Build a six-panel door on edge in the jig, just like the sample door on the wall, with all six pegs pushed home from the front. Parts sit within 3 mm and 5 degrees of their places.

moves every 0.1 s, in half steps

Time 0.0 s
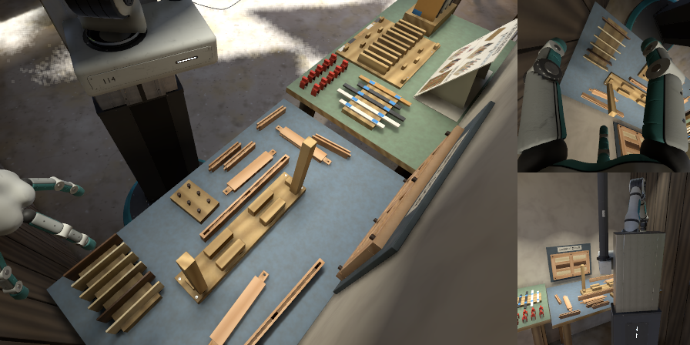C558 R416618294500600500589500545158t500410647i585472647m553573647r447573647l415472647e419501380

R499498503
Ri502499499l498499499
Ri510497495l490497495
Ri519494489l481494489
Ri518494489l482494489
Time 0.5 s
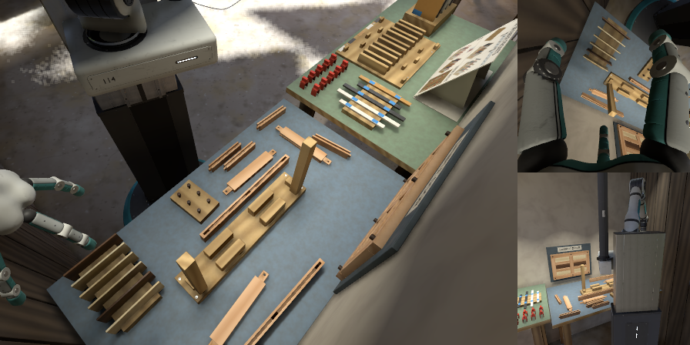C558 R416618294500600500589500545158t500410647i594469642m553573647r447573647l406469642e419501380

Ri516495489l484495489
Ri512496491l488496491
hold
hold
hold
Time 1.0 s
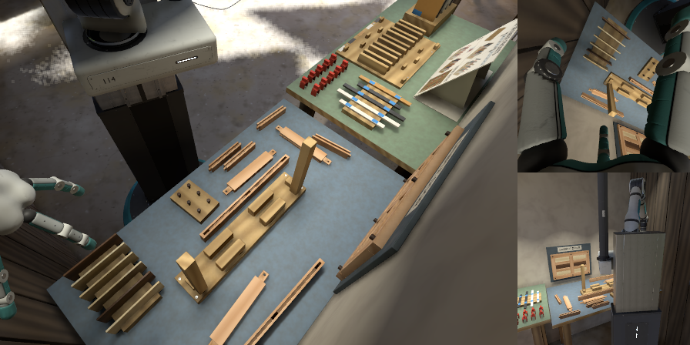C558 R416618294500600500589500545158t500410647i613463629m553573647r447573647l387463629e419501380

R509498503499506498500
R523498506501514497500
R547498512501526494500
R568498515502536492500
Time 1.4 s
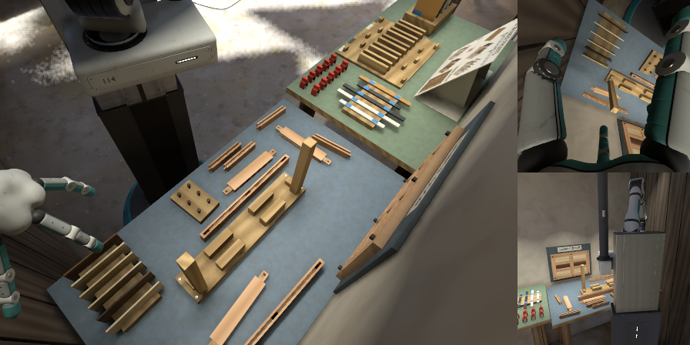C558 R420618294501600500592499538158t500410647i613463629m553573647r447573647l387463629e420501380

R587498521503546491500
R597496529507552488500
R600496534509556489500
R598496538511556488500
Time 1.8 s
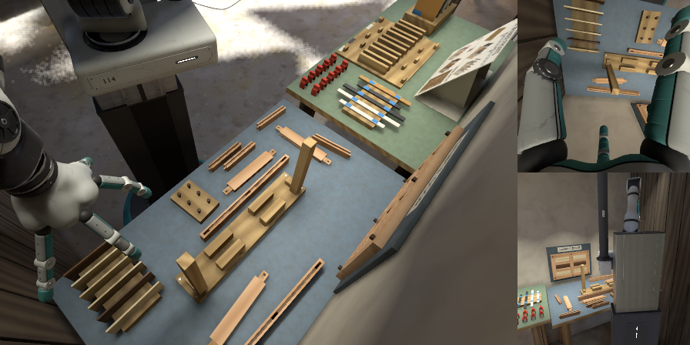C558 R442618300509600502600491498158t500410647i613463629m553573647r447573647l387463629e425500383

R596496542512556489500
R593494546513556491500
R591492550516556492500
R590494555518556491500
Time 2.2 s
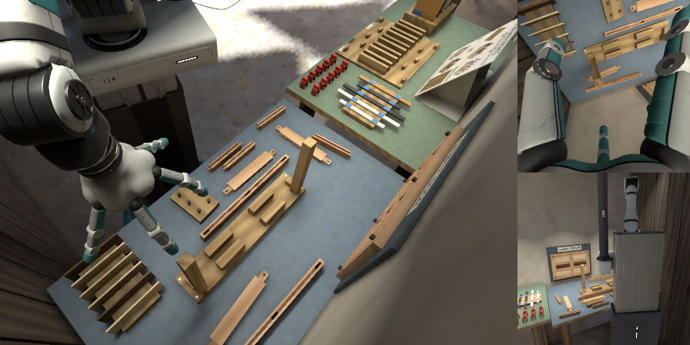C558 R460617308516599505592487462158t500410647i613463629m553573647r447573647l387463629e429499387

R588494556521556491500
R586492560522556493500
R582492565524556496500
R579490567525556498500
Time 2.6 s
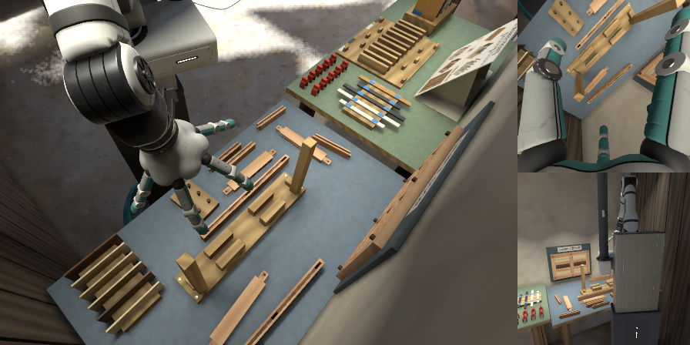C558 R479616320524596511567492427158t500410647i613463629m553573647r447573647l387463629e432498390

R574490571525556498500
R571490573528556498500
R567490575529554500500
R564490577531554503500
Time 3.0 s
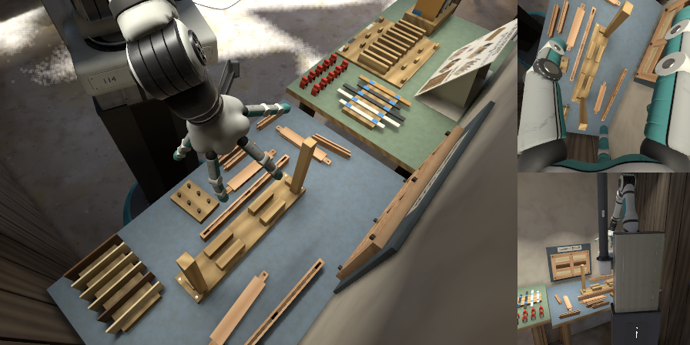C558 R498614337531593519527511404158t500410647i613463629m553573647r447573647l387463629e433497395

R558490579532554505500
R553488580531552506500
R545490574529546507500
R536492565526538507500
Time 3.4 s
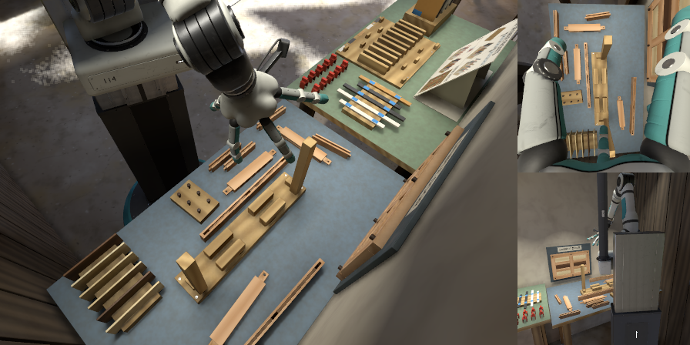C558 R509613351534590526493530405158t500410647i613463629m553573647r447573647l387463629e434497399

R524492547519526504500
R513494527511516502500
R503496512506508501500
hold
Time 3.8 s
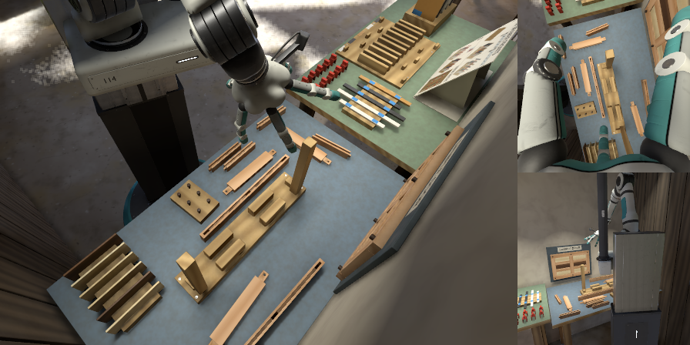C558 R515612360536588530475540412158t500410647i613463629m553573647r447573647l387463629e435496400

hold
hold
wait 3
R494496502
hold
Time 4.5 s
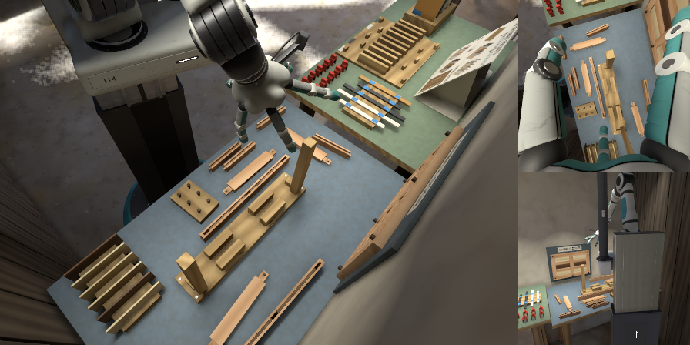C558 R515611360536588531475541412158t500410647i613463629m553573647r447573647l387463629e434496400

hold
hold
R498500501
R498504501
R497512499e500514500
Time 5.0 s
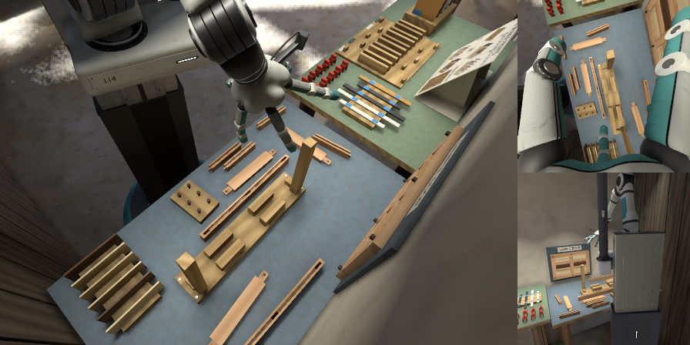C558 R514611360536588531475541412158t500410647i613463629m553573647r447573647l387463629e434496400

R496524501e498528501
R496534501e498538501
R498542501e502540499
R498550501e504544495
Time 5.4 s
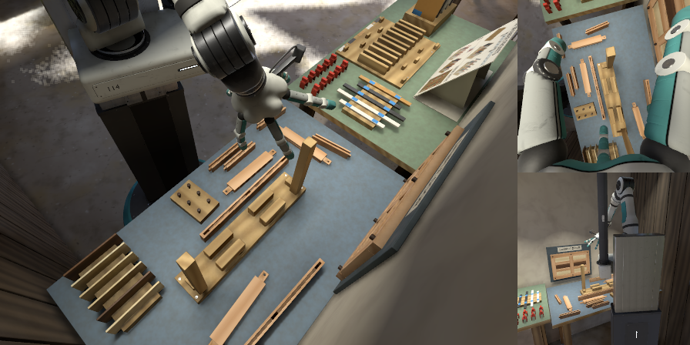C558 R514619360536588531475541412158t500410647i613463629m553573647r447573647l387463629e435503400

R497548499e503544498
R496542501e500544500
R496542501e500542500
R497540502e500542500
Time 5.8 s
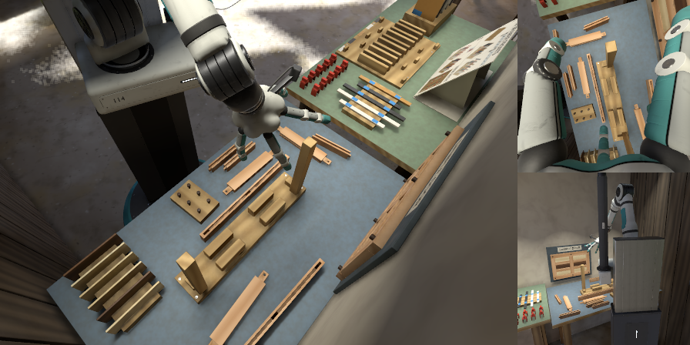C558 R514629360536588531475541412158t500410647i613463629m553573647r447573647l387463629e435513400

R498540501e500542500
R497540499e500542500
R497538499e500542500
R496540501e500542500
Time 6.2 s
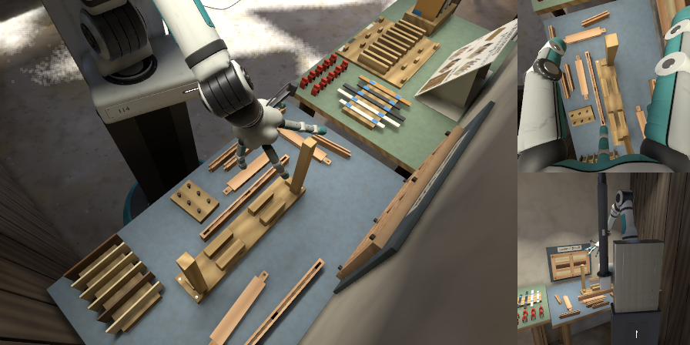C558 R514637360536588531475541412158t500410647i613463629m553573647r447573647l387463629e435522400

R497538502e498542501
R497540502e500542500
R498538501e498542501
R497542499e500544500
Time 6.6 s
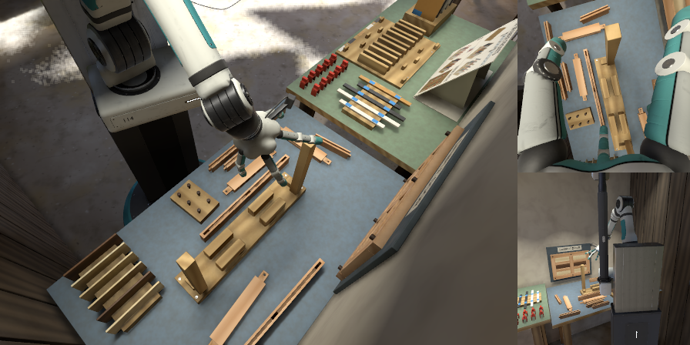C558 R514646361536588531475541412158t500410647i613463629m553573647r447573647l387463629e435531400

R497540499e500544500
R497540499e500542500
R498540501e500542500
R497542502e500542500
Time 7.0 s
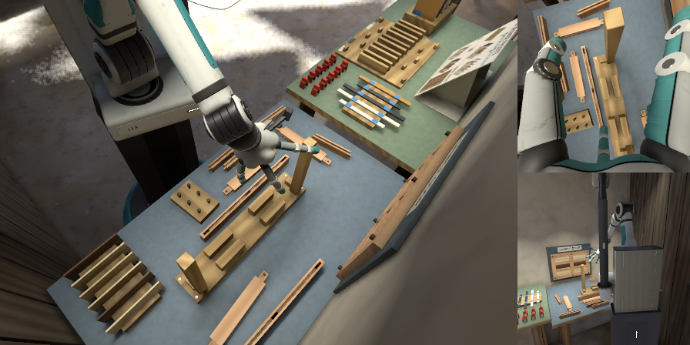C558 R514655360536588531475541412158t500410647i613463629m553573647r447573647l387463629e435540400

R497540502e500542500
R497538499e498542501
R497532499e496542505
R497522499e494534506
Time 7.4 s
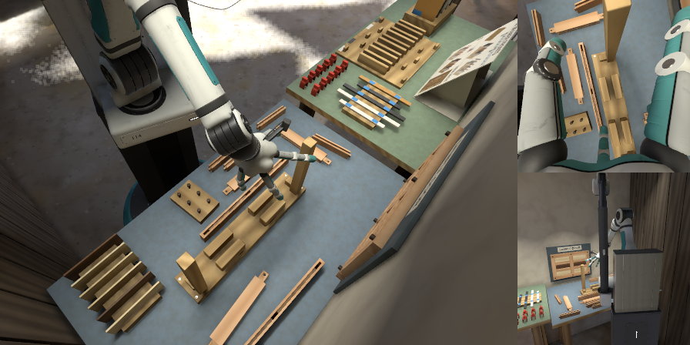C558 R514664360536588531475541412158t500410647i613463629m553573647r447573647l387463629e435549400

R498510501e497518502
hold
hold
hold
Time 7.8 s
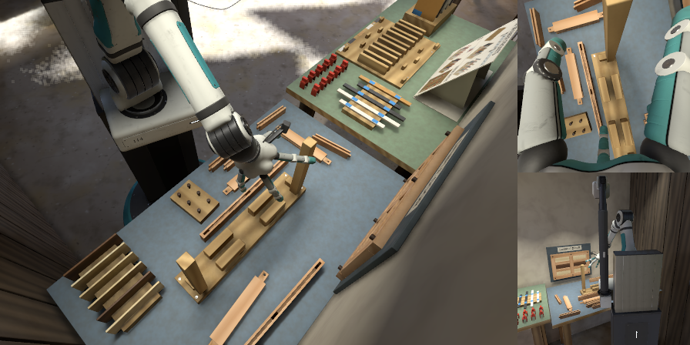C558 R514666360536588531475541412158t500410647i613463629m553573647r447573647l387463629e434551401

hold
hold
R501502490497496499500t500504500m498497500r502497500
R507504474494492499500t500507500m496494500r504494500
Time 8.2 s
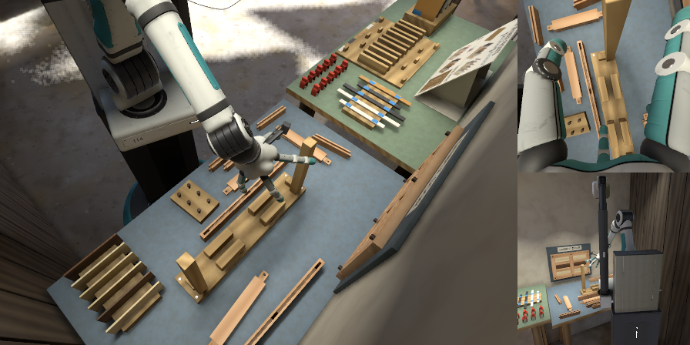C558 R515667359536588530477540411158t500412647i613463629m551571647r449571647l387463629e435551400

R515508451490484499500t500510500m494492500r506492500
R521514431486476500500t500510500m494492500r506492500
R523522412481468501500t500509500m494492500r506492500
R522528401479464502500t500507500m494492500r506492500
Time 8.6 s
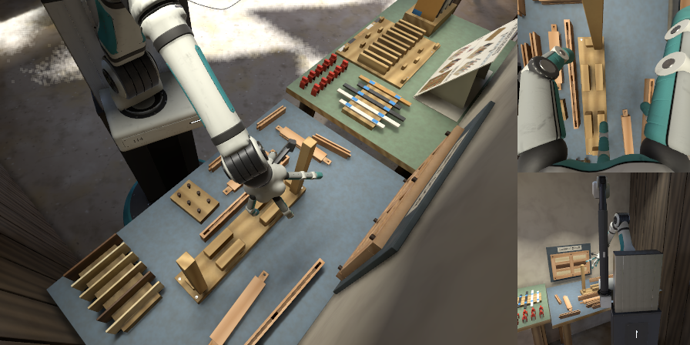C558 R519670343530592527495529405134t500425647i613463629m544561647r456561647l387463629e443555391

R522534396479464502500t500505500m494491500r506491500
R520536397479464502500t500505500m494491500r506491500
R516540398478464503500t500506500m494491500r506491500
R511542398478464503500t500507500m493491500r507491500
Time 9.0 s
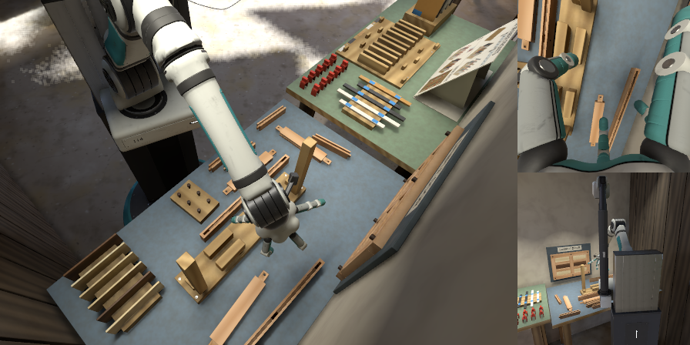C558 R523679320521596520521516404112t500432647i613463629m537550647r463550647l387463629e453565376

R507546399479464504500t500508500m493491500r507491500
R504548401482466505500t500508500m493491500r507491500
R500552403483466507500t500508500m493491500r507491500
R496554404481464508500t500508500m493491500r507491500
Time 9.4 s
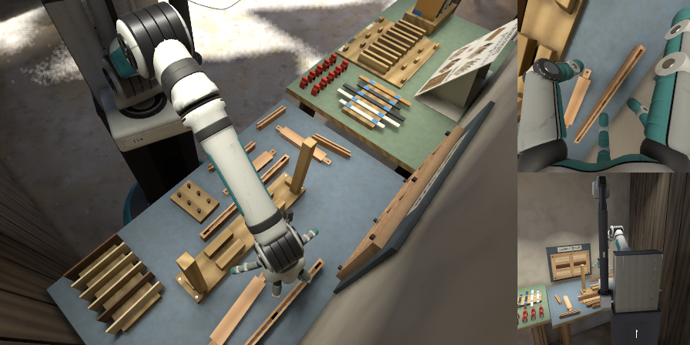C558 R524690299512598513545506411088t500442647i613463629m529540647r471540647l387463629e461577363

R491558405481464508500t500508500m493490500r507490500
R488558407482464509500t500509500m493490500r507490500
R486554418485468510500t500510500m497495500r503495500
R484546433487474509500t500511500m497495500r503495500
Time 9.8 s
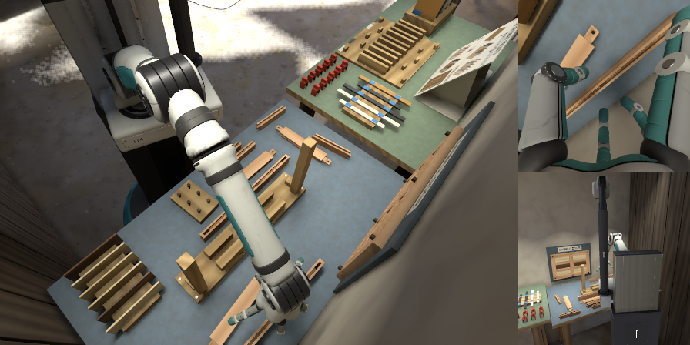C558 R521703280503600504566501425065t500453647i613463629m522530647r478530647l387463629e466593353

R486532454489480505500t500511500
R490520471492488503500t500508499m499499499r501499499
R494508487497494502500t500507497i499501501m495494497r505494497l501501501
Rt500502500i500501500m499499500r501499500l500501500
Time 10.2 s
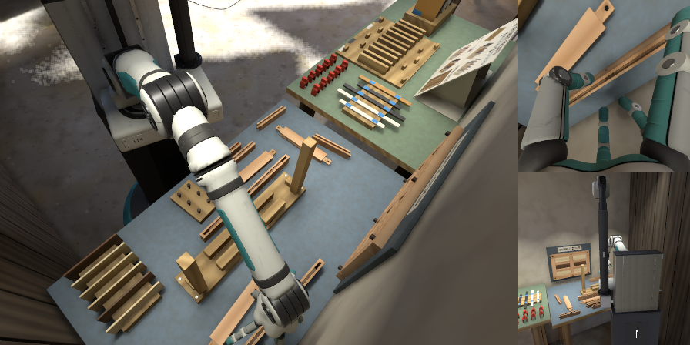C558 R520707274500600500572500430051t500464645i612464630m519526646r481526646l388464630e467599349

R498498501t500501500i500500499m500501500r500501500l500500499
Rt500506499i498500501m498497499r502497499l502500501
Rt500500501i501499499m501501500r499501500l499499499
Rt500500501m500499500r500499500
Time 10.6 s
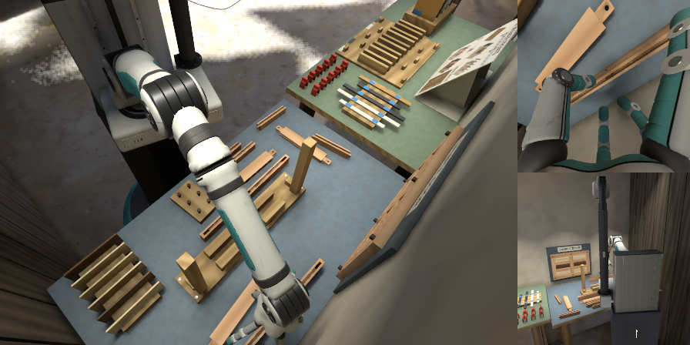C558 R520707274500600500572500430049t500466646i612463629m519526646r481526646l388463629e467599349

Rt500499501m502502501r498502501
hold
R498500501t500502500m500500501r500500501
R498512501t500505500m497497500r503497500
R497528499t500508500m495494500r505494500
R499542498t500510500m494491500r506491500
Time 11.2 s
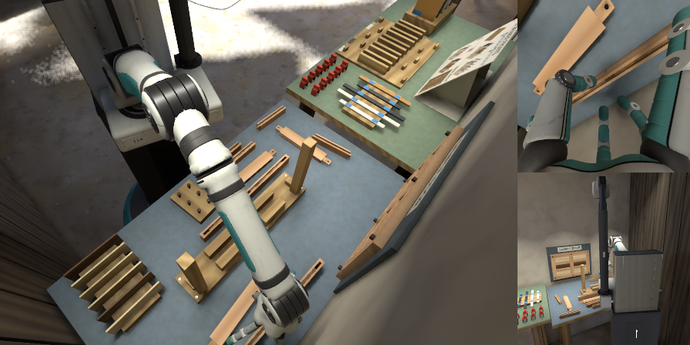C558 R520709274500600500572500430047t500469647i613463629m518525647r482525647l387463629e467601349

R499548498499500498500t500511500m493490500r507490500
R498544501t500511500m493490500r507490500
R498536501t500511500m493490500r507490500
R498526501t500504498i499500501m497497498r503497498l501500501
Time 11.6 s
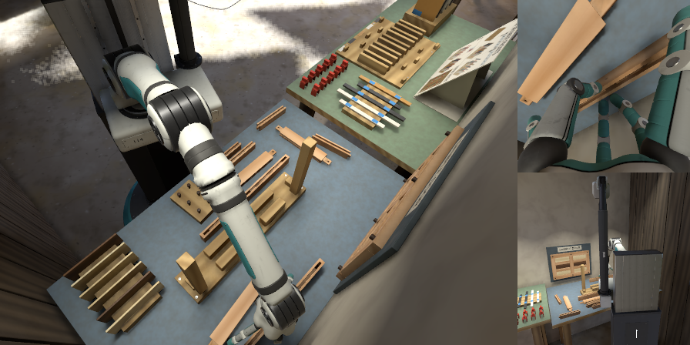C558 R520719274500600500572500430018t500483647i613463629m510514647r490514647l387463629e468607347

R498520501t500507496i496501504m496495496r504495496l504501504
Rt500510494i495502505m498494496r502494496l505502505
Rt500512495m498492497r502492497
R497502502t500513494m499491497r501491497
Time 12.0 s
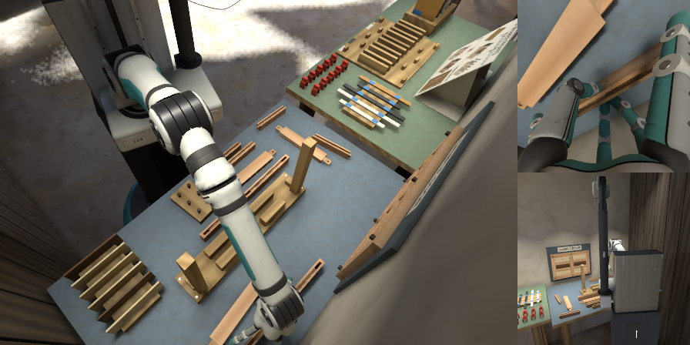C558 R520722274500600500572500430017t500482647i609465633m508514646r492514646l391465633e469608346

Rt500513494r502490497
Rt500514493i499500501m498490496r502490496l501500501
Rt500515492m498489495r502489495
hold
R497502502t500517491i499501501m498487494r502487494l502501501
R497494502
R497484502t500519489i498501502m498486493r502486493l501501501
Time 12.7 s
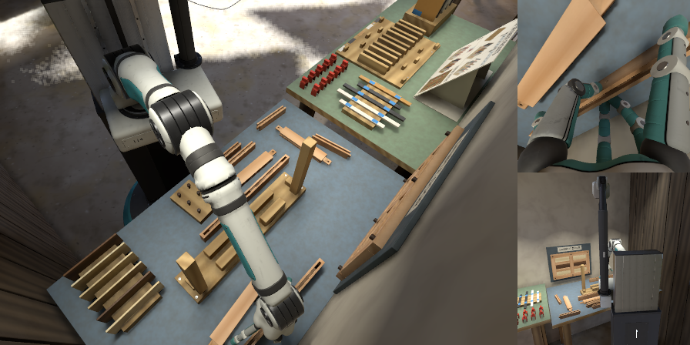C558 R520721274500600500572500430016t500482647i607466635m508513646r492513646l395466636e469608346

R498468501m497485493r503485493l505502504
R497452499t500521488l506502504
R497450499t500522487i498500501m497484492r503484492l504501502
R497456502t500522486l503500502
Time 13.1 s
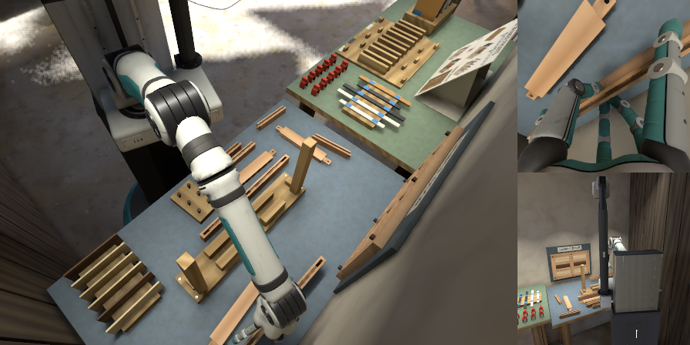C558 R520713274500600500572500430015t500482647i603467638m508513647r492513647l400468639e468603348

R498472501t500523486i499500501m497483491r503483491l504501503
Rt500524485m496482490r503482490l506502503
Ri502500499m496481490r503481490l503501502
Rt500526483i501500499m496481489r503481489l502501501
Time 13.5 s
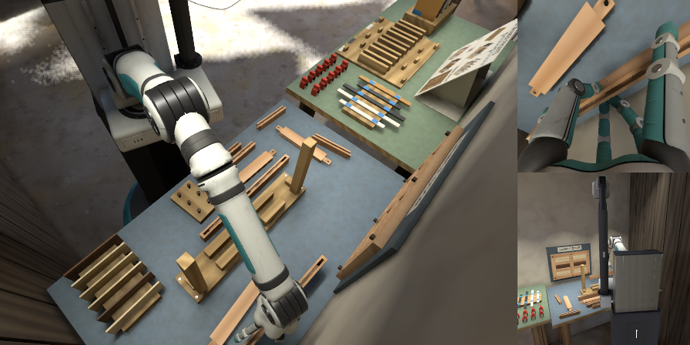C558 R520711274500600500572500430015t500482647i602467639m508512646r492512646l405469642e467602348

Ri505498496l492498494
Rr504481489l492497494
Ri505498495l490497493
Ri505498495l490496491
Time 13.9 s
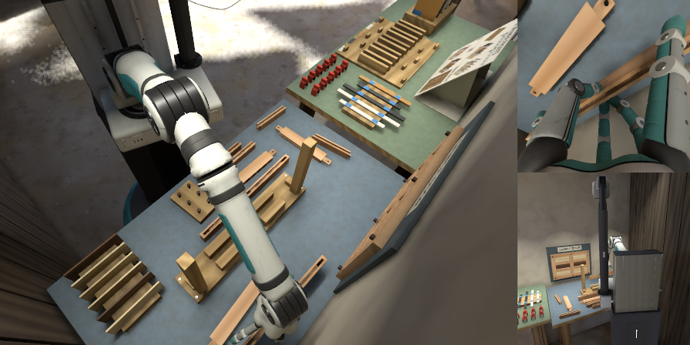C558 R520711274500600500572500430015t500482647i606465635m508512646r492512646l395466636e467602348

Ri505498495l492497493
Ri506498495
hold
Ri505499495
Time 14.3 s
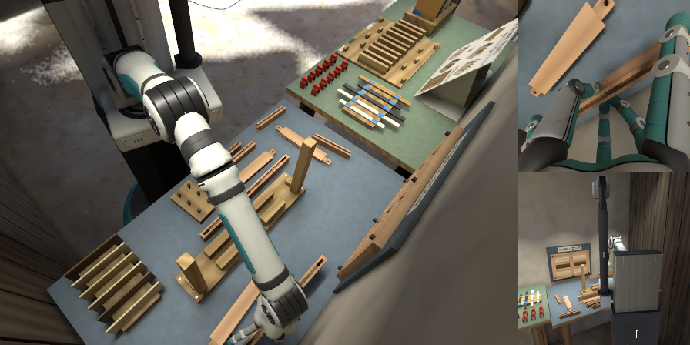C558 R520711274500600500572500430015t500482647i610464632m508512646r492512646l389464630e467602348

hold
hold
R495486503
R494470506
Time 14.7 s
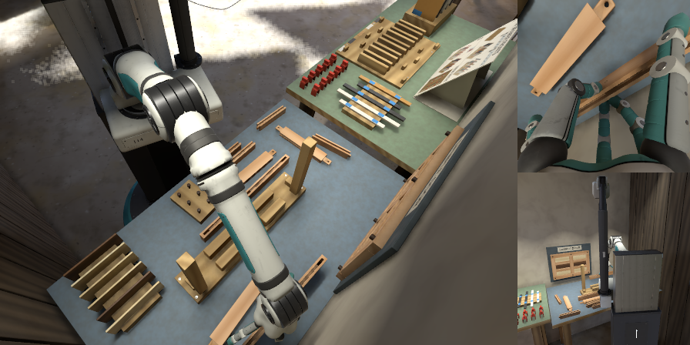C558 R520710274500600500572500430015t500482647i608465634m508512646r492512646l389464630e467601349

R491446511
R486426519502498499500
R482408524
R478400529
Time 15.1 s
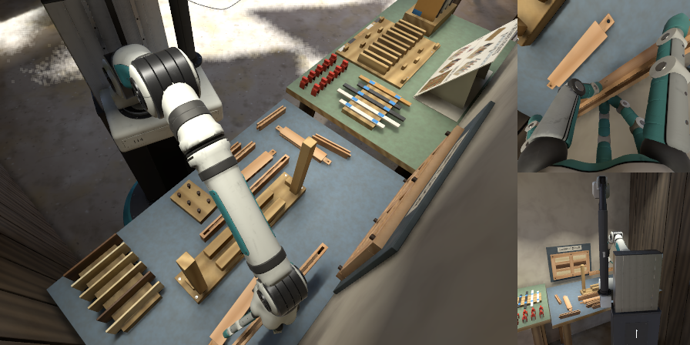C558 R517694278501600500572499431015t500482647i608465634m508512646r492512646l389464630e464590353

R475396534
R472398538503500501500
R468400543503498501500
R466402547
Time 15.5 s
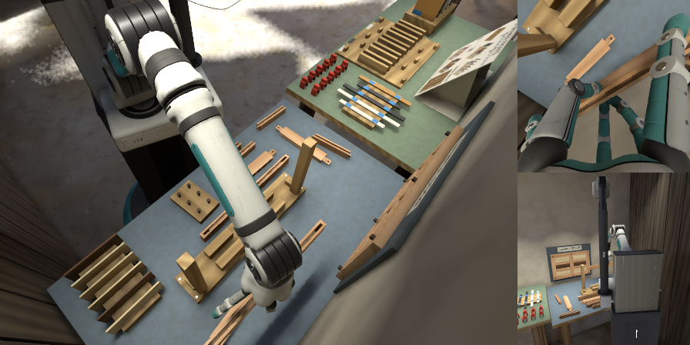C558 R512675285501600501573500431015t500482647i608465634m508512646r492512646l389464630e457576363

R464404551
R461408553503500501500
R459412557504498499500
R455416559
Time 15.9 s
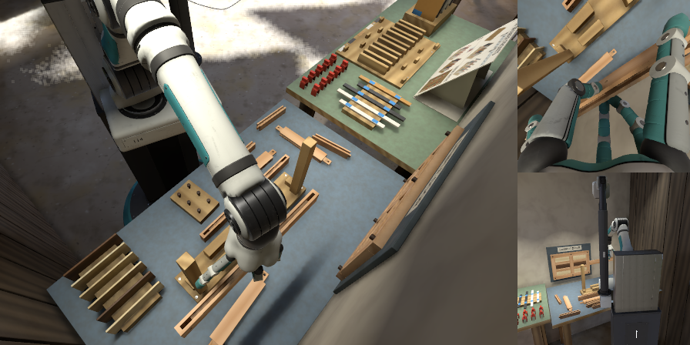C558 R504654298502600502573500432015t500482647i608465634m508512646r492512646l389464630e448563376

R453420563
R451424567
R452436568503498501500
R449452568
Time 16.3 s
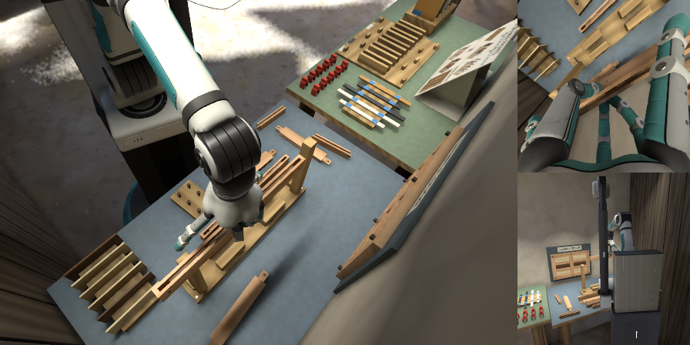C558 R494640313502600502574500433015t500482647i608465634m508512646r492512646l389464630e438554390

R449484563503498501500
R448514559
R454546553504498499500
R462568547
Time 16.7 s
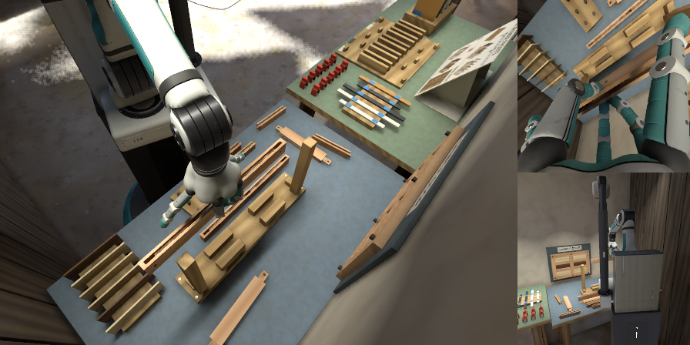C558 R485645325502600504575501434015t500482647i608465634m508512646r492512646l389464630e430550401

R480584538
R498590530
R516594523
R524596522
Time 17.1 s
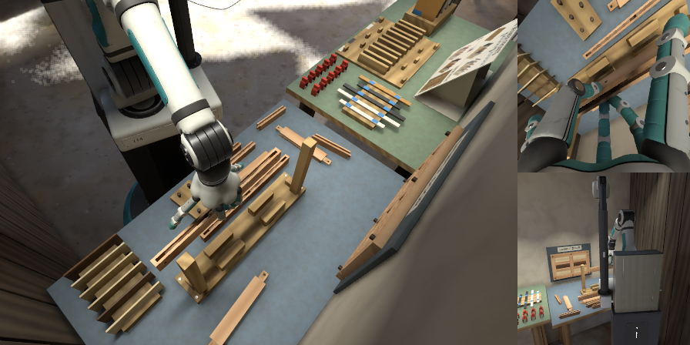C558 R486665331501600505575502434015t500482647i608465634m508512646r492512646l389464630e432551400

R528598524
R526598528
R523596530
R519592533
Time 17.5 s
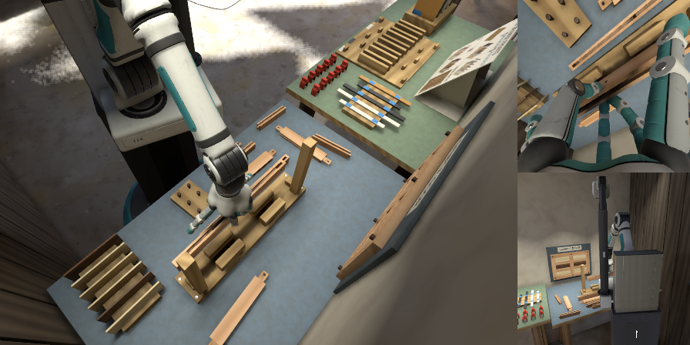C558 R492687337501600505575502434015t500482647i608465634m508512646r492512646l389464630e441555391

R518582527
R520570515
R520552501
R519534492
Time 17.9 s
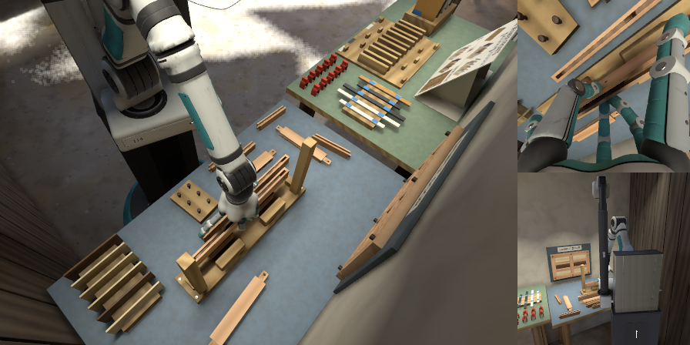C558 R496701339501600505575502434015t500482647i608465634m508512646r492512646l389464630e450560384

R515518490
R509510492
hold
hold
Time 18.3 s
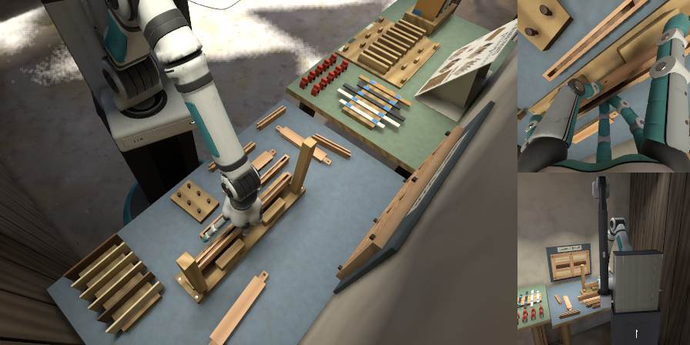C558 R498704337502600505575502434015t500482647i608465634m508512646r492512646l389464630e453562381

hold
hold
hold
R504502499503500501500
R508506497
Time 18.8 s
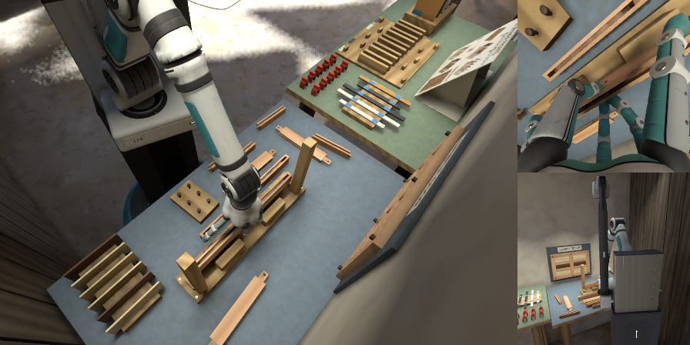C558 R499704337501600505575502434015t500482647i608465634m508512646r492512646l389464630e453563381

R507514496503500498500
R501518497504500495500
R497520499
R497518499
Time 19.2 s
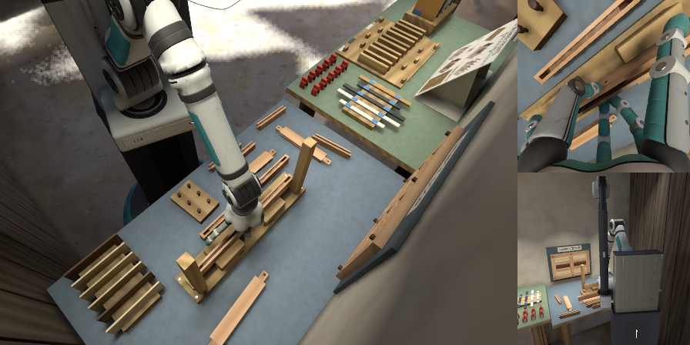C558 R500708336503600507575503434015t500482647i608465634m508512646r492512646l389464630e455565377

R496510498502500499500
R491504494
R492502496498500501500
R496506501497500502500
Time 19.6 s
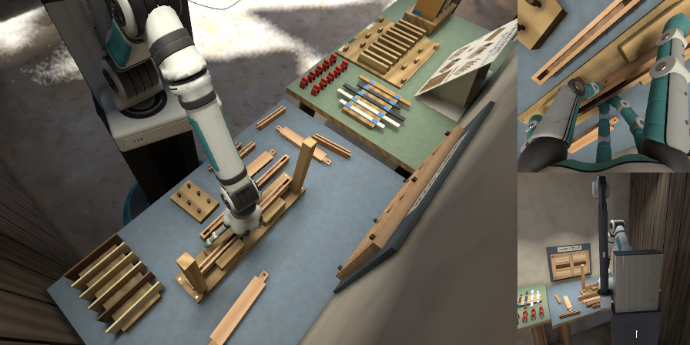C558 R499710335503600508575503434015t500482647i608465634m508512646r492512646l389464630e456566376

R499510503495500503500
R499514503
R499512503498500501500
R498510501
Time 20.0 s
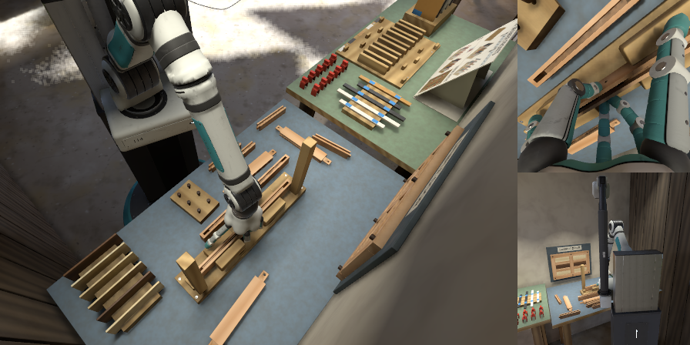C558 R499713336501600505575503434015t500482647i608465634m508512646r492512646l389464630e458568375

R498506501
R498500501
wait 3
Rt500514492i503499498m497491495r503491495
R498498501t500501500i501500500m500499500r500499500
